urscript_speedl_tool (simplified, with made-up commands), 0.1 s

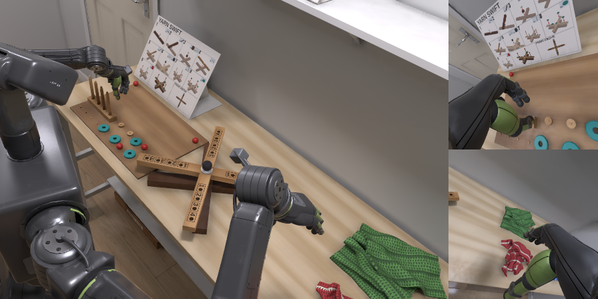R 187 657 481, 0 100 0, 89 0 45, 96, tips 15 -12 123, 21 106 124, 4 106 125, -13 107 122, -28 104 102. L -308 853 1200, 0 100 0, -29 0 -96, 25, tips 15 -27 125, 24 -67 126, 6 -66 126, -10 -40 66, -21 -39 60. Base. Camera 1023, 6 67 74, 100 -9 0

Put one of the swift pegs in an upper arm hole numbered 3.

right: speedl(in_tool([0.001, -0.004, -0.002, 0.00, 0.00, 0.00]), a=5)
right: rq_move(0)
right: set_thumb([0.000, 0.000, 0.000])
right: set_index([0.000, 0.000, 0.000])
right: set_middle([0.000, 0.000, 0.000])
right: set_ring([0.000, 0.000, 0.000])
right: set_little([0.000, 0.000, 0.000])
left: speedl(in_tool([-0.173, -0.075, -0.003, -0.02, 0.02, -0.26]), a=5)
left: rq_move(189)
left: set_thumb([0.000, 0.000, 0.000])
left: set_index([0.000, 0.000, 0.000])
left: set_middle([0.000, 0.000, 0.000])
left: set_ring([0.000, 0.000, 0.000])
left: set_little([0.000, 0.000, 0.000])
set_base([0.000, 0.000, 0.00])
